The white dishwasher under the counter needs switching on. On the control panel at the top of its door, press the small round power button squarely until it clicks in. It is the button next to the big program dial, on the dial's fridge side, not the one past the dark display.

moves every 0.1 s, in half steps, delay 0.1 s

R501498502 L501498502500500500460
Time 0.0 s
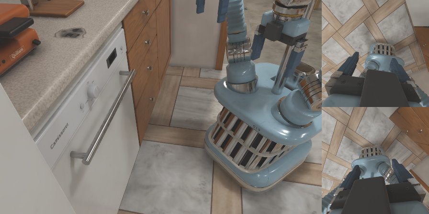C541 R539579458500600500445500584094e568562520 L570588390500600500445500583094e640564407

L491500498499502504460
L474506495497504511460
L453512488495506520500
L435516482493508527500
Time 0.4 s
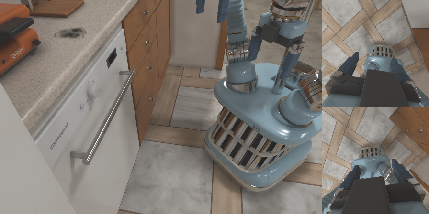C541 R539580458500600500445500584094e568562520 L566589390495600499447498585090e639564407

L420520480492512533460
L411522478491514538460
L407522477492514539460
L407522477490512540460
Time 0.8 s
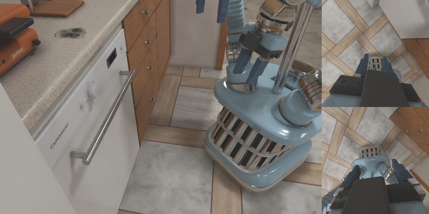C541 R539580458500600500445500584094e568562520 L549594385472596495455492589032e639564406

L405520478490512540500
L407518479490512540500
L406518482490514540500
L406516482490514540500
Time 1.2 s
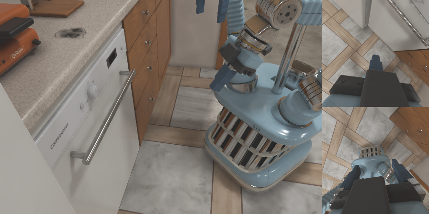C541 R539580458500600500445500584094e568562520 L530599381447585493466487593000e637565405

L407514484490514540500
L407514484490512540500
L407514486492512539500
L406512488490514540500
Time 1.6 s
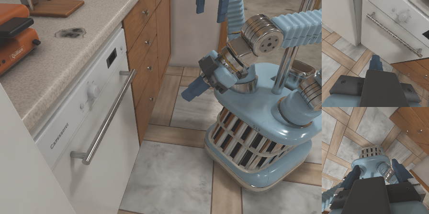C541 R539580458500600500445500584094e568562520 L510602377426567494479486597000e632567402

L406510490490514540500
L405508492491514542500
L405508494491512542500
L408506496492512539500
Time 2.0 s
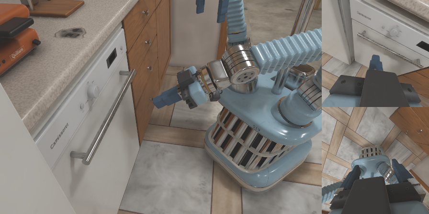C541 R539580458500600500445500584094e568562521 L490605375411545499493488599000e622573395

L406502498492514539500
L407500500491514542500
L414496504492512539500
R502496501 L421494507493510537500
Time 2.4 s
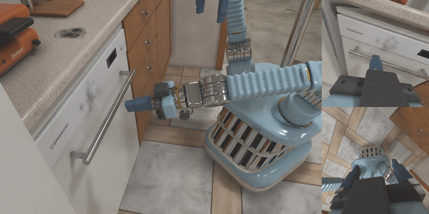C541 R539580458500600500445500584094e568562521 L471607375402520506505494600000e610589381

L436492507494510531500
L452494505494506524500
L472494503496504516500
hold
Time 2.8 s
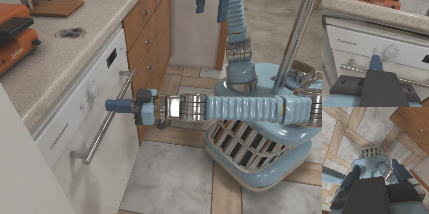C541 R539579458500600500445500584094e568562520 L458606377401502511511500599000e598609374

hold
hold
L501496502
L496496501
L484498502500498500500
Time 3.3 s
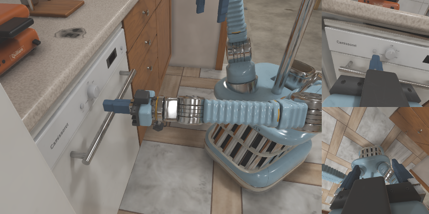C541 R539579458500600500445500584094e568562521 L458606377401500512512500599000e596612373

L469500500
L457502501500496500500
L451504501
L456500506
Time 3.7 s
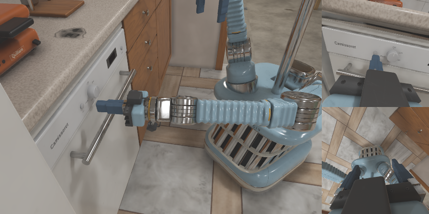C541 R539579458500600500445500584094e568562520 L452607376401500510510500599000e590615377

L464498505
L474496505
L481498505
L488496503
